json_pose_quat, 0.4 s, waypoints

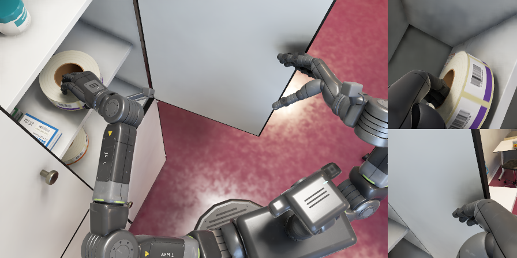R 287 -7 1592, 41 70 -58, 87 -49 1, 96, tips 15 -12 123, 21 106 124, 4 106 125, -13 107 122, -28 104 102. L 503 433 1389, 25 46 -85, -91 -19 -37, 40, tips 15 -14 125, 21 -68 125, 4 -70 125, -12 -82 121, -27 -67 110. Camera -9 314 2315, 33 -14 -94, -33 -95 3
{"right": {"position": [0.287, -0.007, 1.592], "rotation": [0.225, -0.767, -0.450, -0.398], "gripper": 0.096, "thumb": [0.015, -0.012, 0.123], "index": [0.021, 0.106, 0.124], "middle": [0.004, 0.106, 0.125], "ring": [-0.013, 0.107, 0.122], "little": [-0.028, 0.104, 0.102]}, "left": {"position": [0.503, 0.433, 1.389], "rotation": [0.268, -0.770, 0.578, 0.040], "gripper": 0.040, "thumb": [0.015, -0.014, 0.125], "index": [0.021, -0.068, 0.125], "middle": [0.004, -0.070, 0.125], "ring": [-0.012, -0.082, 0.121], "little": [-0.027, -0.067, 0.110]}}

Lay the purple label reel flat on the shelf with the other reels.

{"right": {"rotation": [0.225, -0.767, -0.450, -0.399]}, "left": {"position": [0.503, 0.433, 1.393], "rotation": [0.269, -0.770, 0.578, 0.031], "gripper": 0.026, "thumb": [0.018, -0.051, 0.115], "index": [0.021, -0.053, 0.121], "middle": [0.004, -0.058, 0.122], "ring": [-0.012, -0.077, 0.122], "little": [-0.027, -0.066, 0.110]}}
